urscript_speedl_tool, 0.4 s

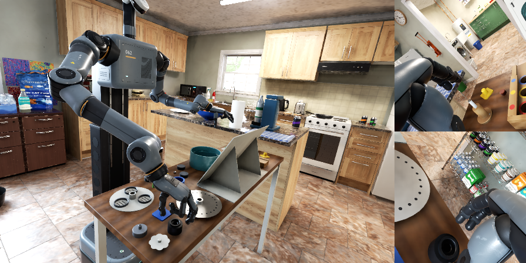R -29 391 514, 0 100 0, 98 0 -18, 64, tips 17 7 124, 27 87 125, 6 87 125, -13 40 67. L 204 246 1292, 43 90 1, -90 43 12, 96, tips 17 13 122, 29 -106 123, 6 -107 125, -13 -40 67. Camera 451, 2 24 97, 100 -9 0

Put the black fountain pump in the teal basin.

speedl(in_tool([0.002, -0.002, 0.072, -0.03, -0.02, 0.21]), a=5) # right
rq_move(86) # right
set_thumb([0.000, 0.000, 0.000]) # right
set_index([0.000, 0.000, 0.000]) # right
set_middle([0.000, 0.000, 0.000]) # right
set_ring([0.000, 0.000, 0.000]) # right
speedl(in_tool([0.000, 0.000, 0.000, 0.00, 0.00, 0.00]), a=5) # left
rq_move(0) # left
set_thumb([0.000, 0.000, 0.000]) # left
set_index([0.000, 0.000, 0.000]) # left
set_middle([0.000, 0.000, 0.000]) # left
set_ring([0.000, 0.000, 0.000]) # left
